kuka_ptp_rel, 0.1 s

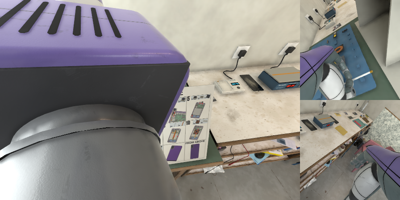R joints 123 24 -65 126 -97 113 -83, 355 -11 1254, 0 0 -100, 100 0 0, 96, tips 15 -12 123, 21 106 124, 4 106 125, -13 107 122. L joints 6 112 -105 116 81 63 -6, 35 460 903, 3 -5 -100, -99 10 -4, 0, tips 17 -39 107, 19 -53 108, 7 -43 70, -10 -40 63. Torso joints 495. Base. Head 70 50. Camera 76 73 1384, 22 61 -76, 94 -34 0

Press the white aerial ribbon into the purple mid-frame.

L: PTP_REL {A1 -0.60, A2 -2.58, A3 -3.57, A4 0.78, A5 0.45, A6 4.03, A7 -3.99}
L: GRIP(0.2)
